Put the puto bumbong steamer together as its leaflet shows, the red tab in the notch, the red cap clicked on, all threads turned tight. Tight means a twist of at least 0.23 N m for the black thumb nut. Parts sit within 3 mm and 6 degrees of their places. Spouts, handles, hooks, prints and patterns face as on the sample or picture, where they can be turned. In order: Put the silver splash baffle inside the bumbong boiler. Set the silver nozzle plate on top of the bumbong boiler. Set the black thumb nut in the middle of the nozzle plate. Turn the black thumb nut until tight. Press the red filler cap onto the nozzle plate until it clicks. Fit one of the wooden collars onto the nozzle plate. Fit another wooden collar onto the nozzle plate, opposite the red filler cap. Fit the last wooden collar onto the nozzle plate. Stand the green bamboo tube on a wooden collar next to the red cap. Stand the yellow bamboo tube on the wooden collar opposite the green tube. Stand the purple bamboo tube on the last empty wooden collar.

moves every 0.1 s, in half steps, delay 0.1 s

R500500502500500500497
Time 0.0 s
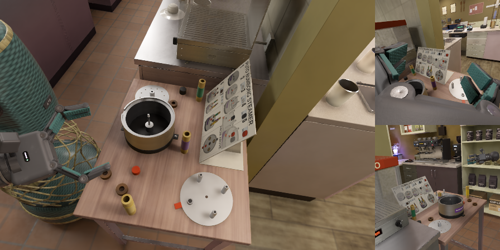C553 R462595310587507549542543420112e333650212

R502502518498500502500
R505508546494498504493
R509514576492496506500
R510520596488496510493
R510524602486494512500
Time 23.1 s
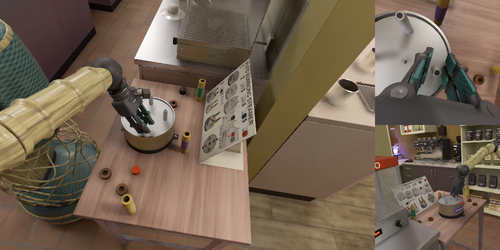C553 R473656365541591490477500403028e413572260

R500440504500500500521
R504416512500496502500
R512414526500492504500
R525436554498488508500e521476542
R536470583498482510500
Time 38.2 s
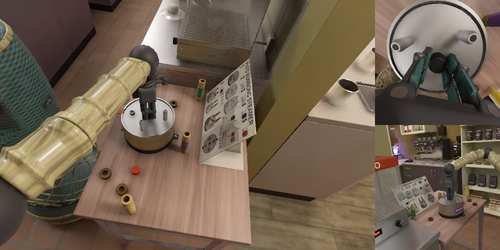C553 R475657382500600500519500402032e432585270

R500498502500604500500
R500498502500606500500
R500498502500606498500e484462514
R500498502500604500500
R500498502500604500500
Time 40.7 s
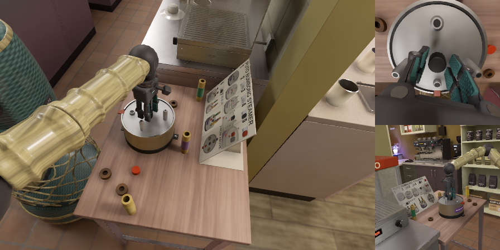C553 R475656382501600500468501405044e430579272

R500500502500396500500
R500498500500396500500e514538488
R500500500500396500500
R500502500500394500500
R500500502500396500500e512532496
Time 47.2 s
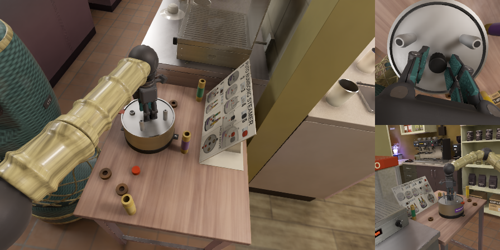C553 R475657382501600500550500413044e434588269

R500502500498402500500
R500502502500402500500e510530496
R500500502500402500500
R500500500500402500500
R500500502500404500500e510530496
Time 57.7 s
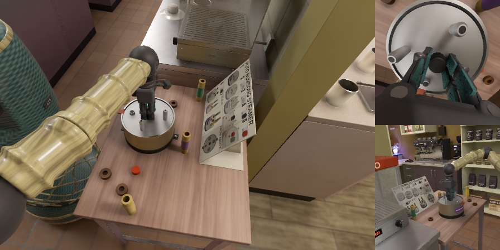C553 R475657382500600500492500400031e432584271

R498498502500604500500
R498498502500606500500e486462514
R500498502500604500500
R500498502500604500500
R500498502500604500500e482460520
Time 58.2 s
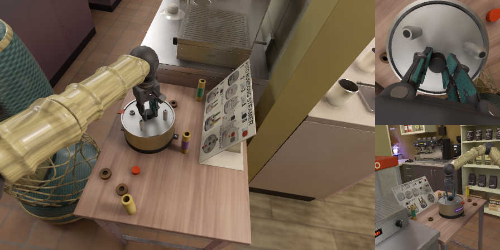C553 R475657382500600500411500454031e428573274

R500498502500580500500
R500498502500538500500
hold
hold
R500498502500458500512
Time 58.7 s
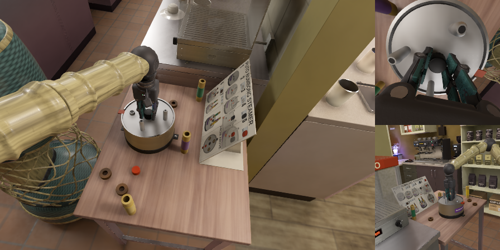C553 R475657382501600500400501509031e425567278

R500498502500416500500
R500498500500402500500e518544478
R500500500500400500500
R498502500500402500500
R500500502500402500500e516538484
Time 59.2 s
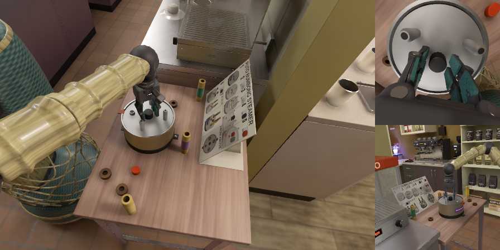C553 R475657382500600500418500443044e428575274

R500500502500402500500
R500500500500402500500
R498500500500402500500e512536488
R500500502500402500500
R500502500500402500500
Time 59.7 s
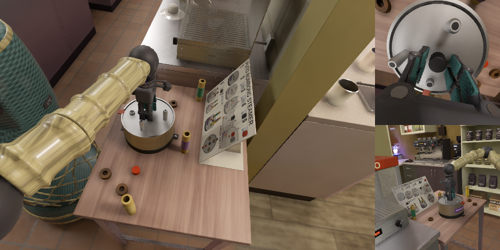C553 R475657382500600500488500401044e432585270

R500500500500402500500e512532490
R498500500500404500500
R500500502500404500500
R500500502500402500500e510530496
R500500502500402500500
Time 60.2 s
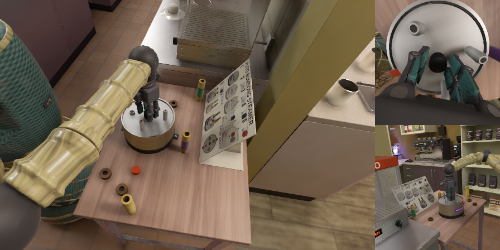C553 R475657382501600500579500438044e435593268

R500500500500402500500
R500500500500402500500e510530494
R500500500500402500500
R500500500500402500500
R500500502500402498500e510528500
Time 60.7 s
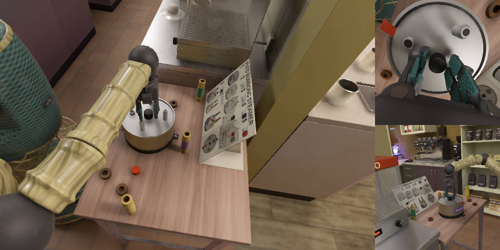C553 R475657382500600500596500527044e438601267

R500500502498402498500
R500500500498404500500
R498500500500404502500
R498500500500402500500e508528498
R500500500500402500500
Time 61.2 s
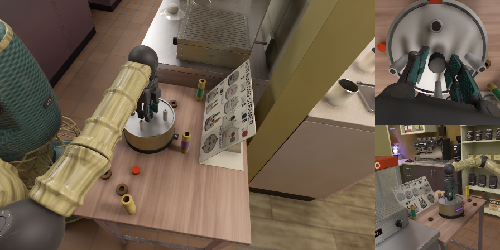C553 R475657382501600500535500594044e440607267

R500500502500402500500
R500500502498402500500e508522502
R500500502498402500500
R500500500500416500486
R500500500500488500500
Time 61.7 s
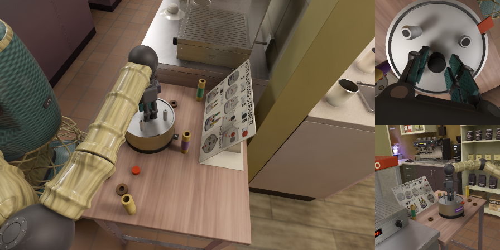C553 R475657382501600500445501583044e442614267

R500500500500562500500e498492500
R498500502500594500500
R498500502500598500500
R500500500500466500497e502508500
R498500500500426500506
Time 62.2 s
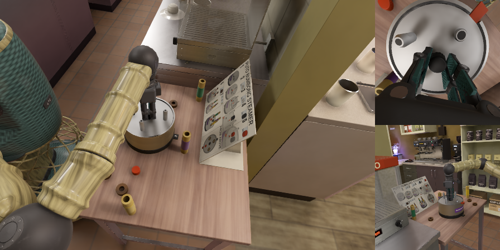C553 R475657382501600500484500599032e441611267

R500500500500450500500
hold
hold
R500500502500506500492
R500500502500514500500
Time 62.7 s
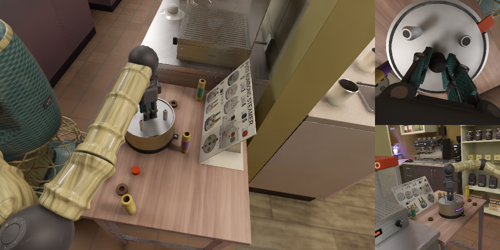C553 R475657382501600500455500589031e442613267

R500500502500516500504
hold
hold
hold
hold
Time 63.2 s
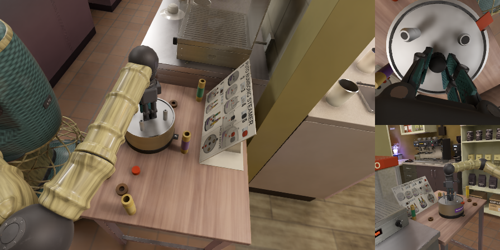C553 R475657382501600500459500591031e442613267

R500500500500506500515
hold
hold
hold
R500498502500522500500
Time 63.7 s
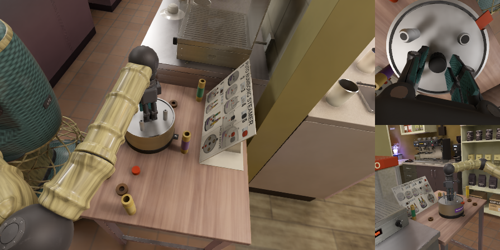C553 R475657382501600500461500592046e442613267

R500500502500562500500
R500500502500590500500e494482498
R498498500500598500500
R500500500500598500500
R500498500500598500500e494482500
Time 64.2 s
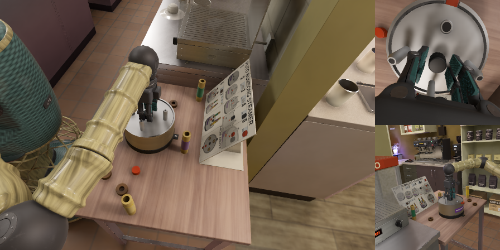C553 R475657382501600500529500596046e440608267

R500498500500598500500
R500500500500598500500
R498500502500598500500
R498498502500598500500e492478502
R500498500500598500500
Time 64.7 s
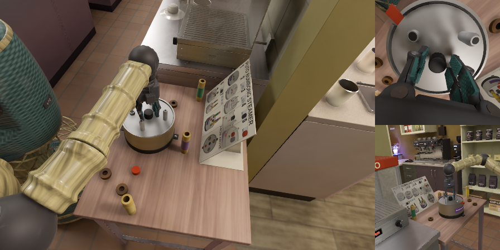C553 R475657382500600500595500533046e438601267

R502500500500598498500
R500500502500598498500e492476502
R498498502500596500500
R500500500502598500500
R500500500500598500500
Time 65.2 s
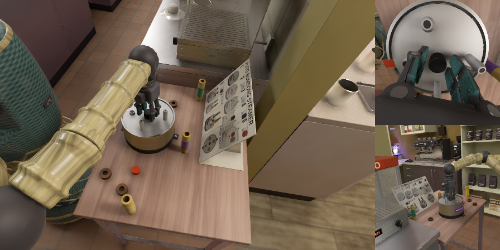C553 R475657382501600500582499443046e436595268

R498498502500576500500e494480504
R500498502500534500500
R500500500500508500500
R500500500
hold
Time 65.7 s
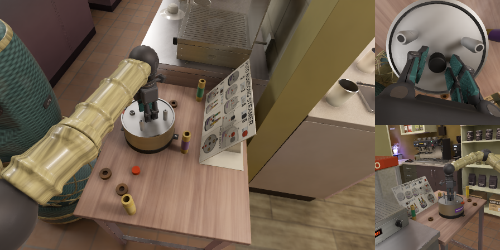C553 R475657382501600500550500413046e435590269

R500484500
R500456500500500498500
R498432492502506496500
R494420478502512492500
R491434450502516488500
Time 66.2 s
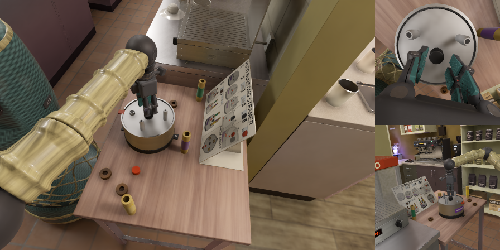C553 R475646381503600501547499412046e432586268

R488464418502520486500e433506427
R488494400504522486500
R488512396504522486500
R486524402502524484500
R486536408502524484500
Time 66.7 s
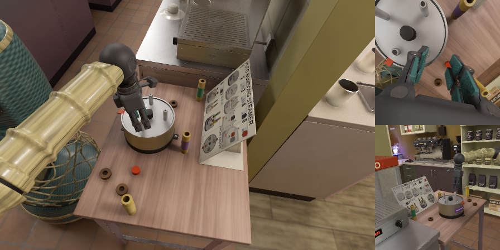C553 R472641356517599503529498404046e413588248

R488552414504524484500e431562429
R491570424502524484500
R495586448502522486500
R496592476502520486500
R498590492502518488500
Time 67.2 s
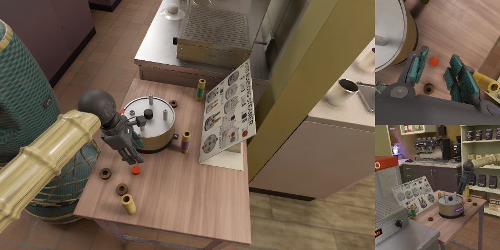C553 R470660337532595501506499400046e396603231

R500580498502514490500
R502564500500510494500
R500544502500506496500e510522498
R500526502
hold
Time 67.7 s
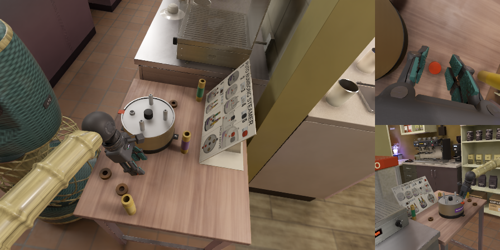C553 R470678336538592498496500400046e397611229

hold
hold
hold
R500516500
R500532500
R500530500
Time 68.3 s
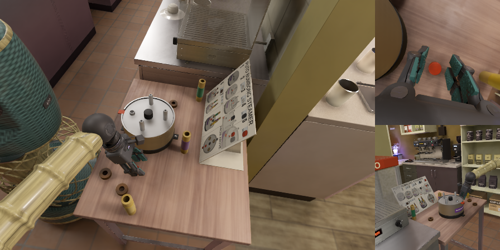C553 R470680336538592499496500400046e397612229

R498520500
R498510500
hold
hold
R500498502500500500472
hold
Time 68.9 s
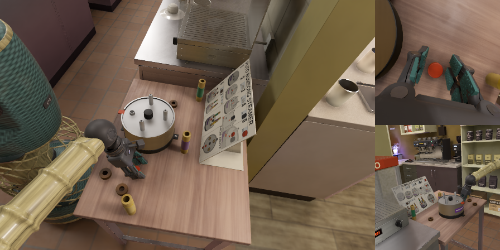C553 R470685336538592499496500400046e398614228

hold
R500500500
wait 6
R500502502
hold
hold
R500476502
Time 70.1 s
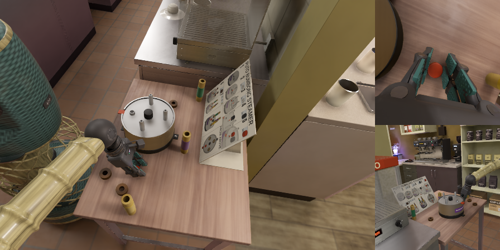C553 R470685336538592499496500400030e398614229

R498448502
R494422506
R490410512
R477412528e500462510
R463422543500498502500e512460520
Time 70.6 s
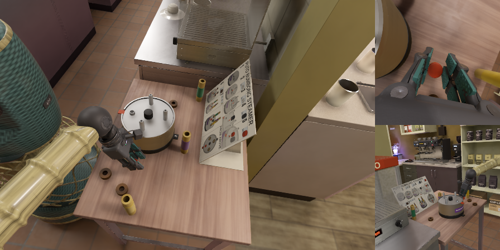C553 R468670337539592499496500400030e395608229

R457434557
R457444567500498500500
R463452577
R472460585500498500500
R488470594e565442573
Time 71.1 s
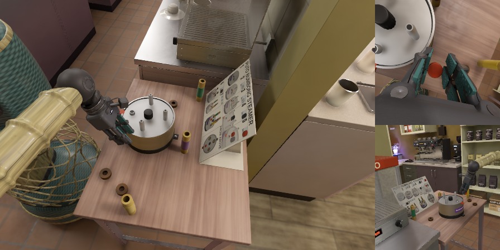C553 R457652353539592499497500400030e402593238

R502478596e570448581
R514488592500498502500e568458579
R522498584
R525510566
R523520546
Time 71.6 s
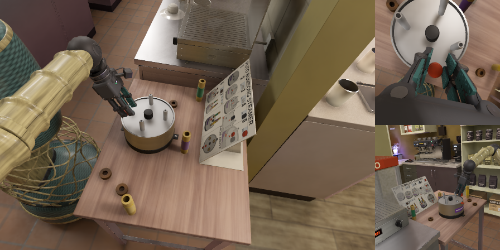C553 R458647378538593499499499400030e420580260

R514524524
R506520508
R500510500
hold
hold
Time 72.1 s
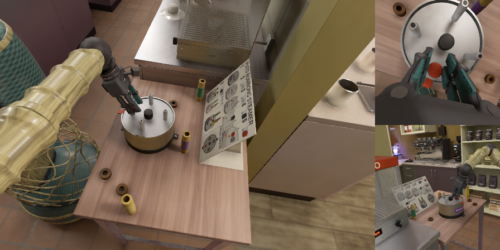C553 R461652384538593499499500400030e426579267

hold
R500502500
R500504500500500498500
R500506500
R500510500
R500512500
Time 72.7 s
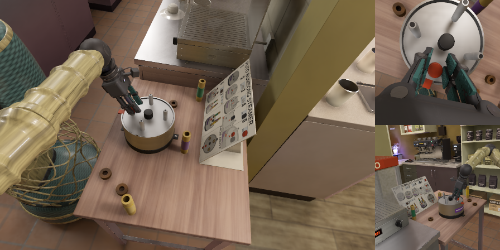C553 R462652384539592499499500400030e426579267

R500512500
R498510500
R500510500
R500510500
R500510502
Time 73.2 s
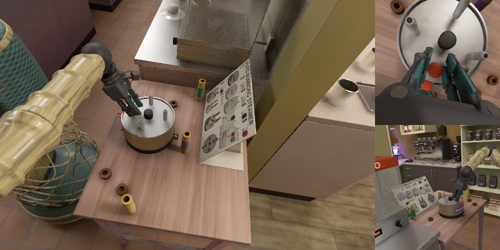C553 R462656384539592500499500400030e427581267

R500506500
R500500500
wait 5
R500506500
R500512500
R500518500
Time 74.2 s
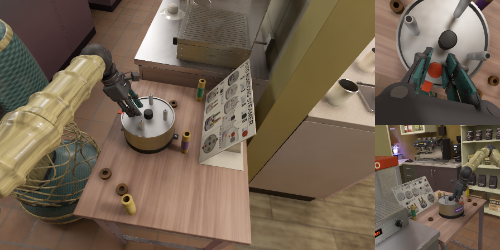C553 R462656384539592500499500400030e427581267

R500520500
R500524500
R500528500
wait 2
R500518500
R500508500
R500502500
R500496500
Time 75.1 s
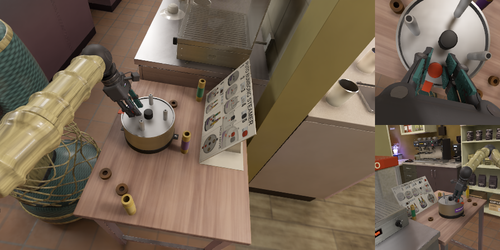C553 R462657384539592500499500400030e427581267

hold
hold
R500500500
hold
hold
hold
R500500500500500500512
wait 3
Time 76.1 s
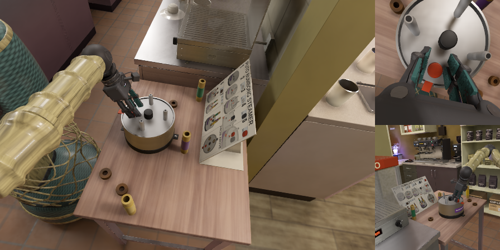C553 R462657384539592500499500400042e427581267

hold
hold
R500472502500498500514
R502442504
R516424518500494500500
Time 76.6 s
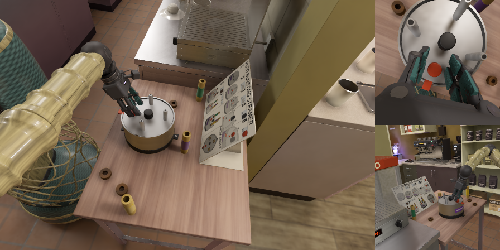C553 R462652384539592500500500400050e426580267

R533424537500488500500e504478524
R551444555500486498500e523488540
R563468565500484498500
R569492573500482498500
R571510575500482498500
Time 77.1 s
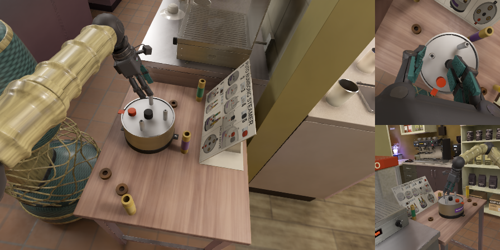C553 R474637397539592505512500401056e429574275

R569526571500482498500
R567540567500480498500
R561552565502480498500
R555562559502480496500e549546543
R549574551502480496500e545552535
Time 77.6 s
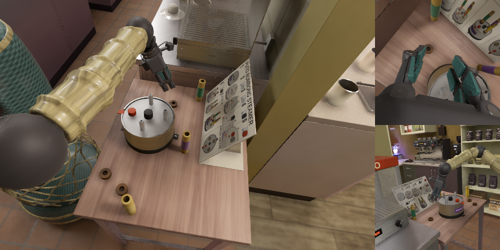C553 R491647416538592511529500404056e442579292

R541584545502482498500e541554533
R531590535500484498500e535552527
R522590524500486498500e530550519
R514578514502488498500e522544508
R506564506502492498500e516538502
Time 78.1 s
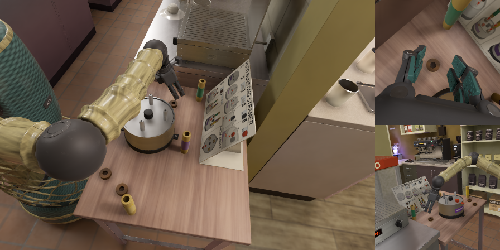C553 R501669426537592517544499410056e453593300

R500546502500496498500
R498532502
R500516502500498500500
hold
hold
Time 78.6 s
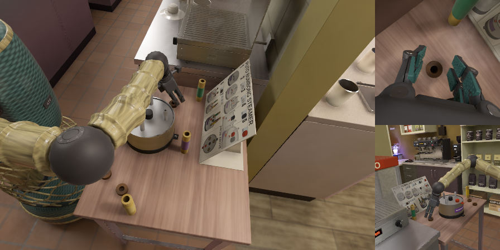C553 R502679427537591519547499412056e456599301

R498500500
hold
hold
R500514500
R500526500502502500500
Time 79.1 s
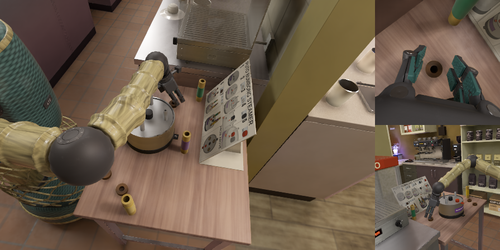C553 R501679427537591519547499412056e456599301

R500526500
R498518500
hold
hold
R500500500500500500477
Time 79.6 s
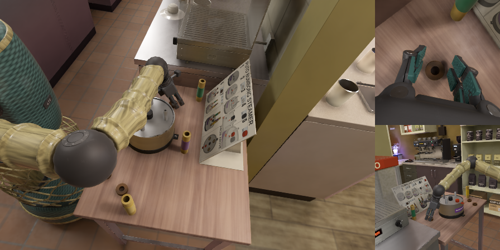C553 R501684427537591519546500411056e456602301

hold
hold
hold
hold
R500500500500500500492
